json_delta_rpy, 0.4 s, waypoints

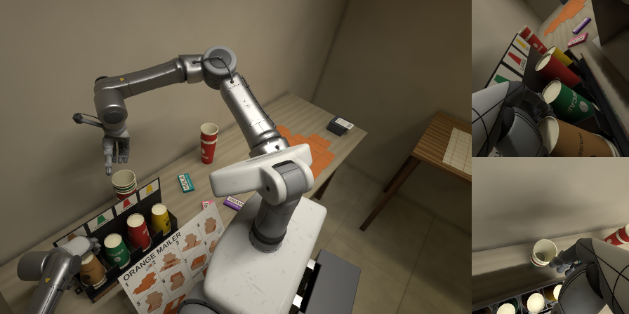R 613 -91 457, -17 43 -89, 49 -74 -45, 104, tips 9 -10 133, 25 111 135, 6 112 136, -11 113 132. L 594 110 165, 17 -5 -98, -7 100 -6, 51, tips 13 -17 134, 26 -84 135, 7 -83 136, -11 -46 62. Base. Camera 17 325 1164, 28 -67 -69, -87 -48 12

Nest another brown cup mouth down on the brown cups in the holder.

{"right": {"position": {"x": 0.0, "y": 0.3, "z": 0.0}, "thumb": {"thumb_x": 0.0, "thumb_y": -0.3, "thumb_z": 0.8}, "index": {"index_x": 0.1, "index_y": 1.7, "index_z": 0.1}, "middle": {"middle_x": -0.1, "middle_y": -0.2, "middle_z": -0.1}, "ring": {"ring_x": 0.0, "ring_y": 0.1, "ring_z": 0.0}}, "left": {"position": {"x": 0.5, "y": -0.2, "z": -9.0}, "rotation": {"roll": 0.0, "pitch": 0.0, "yaw": 0.1}, "grip": 0.36, "thumb": {"thumb_x": -2.6, "thumb_y": -9.2, "thumb_z": -1.6}, "index": {"index_x": -0.6, "index_y": 2.5, "index_z": 0.4}, "middle": {"middle_x": 1.0, "middle_y": 6.2, "middle_z": -1.0}, "ring": {"ring_x": 0.0, "ring_y": 0.6, "ring_z": 0.2}}, "base": {"forward": 0.0, "left": 0.1, "turn_left": 0.0}}
